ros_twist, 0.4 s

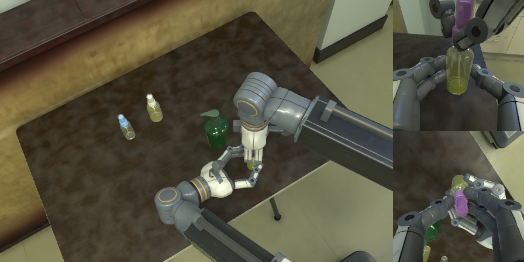R 586 103 145, 0 -4 -100, -80 60 -3, 10, tips 0 -13 145, 12 15 146, -12 13 146. L 584 106 88, 5 -98 -20, -100 -5 0, 26, tips 0 22 145, 12 -21 146, -12 -22 146. Camera 268 363 983, 46 -17 -87, -50 -86 -9

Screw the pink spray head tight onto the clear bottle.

right_twist: {linear: {x: -0.003, y: -0.003, z: -0.001}, angular: {x: 0.01, y: -0.08, z: -2.02}}
right_gripper: {position: 0.000}
right_thumb: {thumb_x: 0.000, thumb_y: 0.003, thumb_z: -0.001}
right_index: {index_x: 0.000, index_y: -0.006, index_z: -0.003}
right_middle: {middle_x: 0.000, middle_y: -0.003, middle_z: -0.003}
left_twist: {linear: {x: -0.001, y: 0.000, z: -0.001}, angular: {x: 0.02, y: 0.01, z: 0.00}}
left_gripper: {position: 0.011}
left_thumb: {thumb_x: 0.000, thumb_y: 0.000, thumb_z: 0.000}
left_index: {index_x: 0.000, index_y: 0.000, index_z: 0.000}
left_middle: {middle_x: 0.000, middle_y: 0.000, middle_z: 0.000}
